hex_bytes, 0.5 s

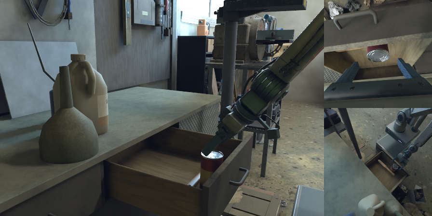R 154 278 718, -48 81 33, -57 0 -82, 100. Camera 434, 0 23 97, 100 -1 0

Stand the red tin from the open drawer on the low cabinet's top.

8528088EB8038047F32CF
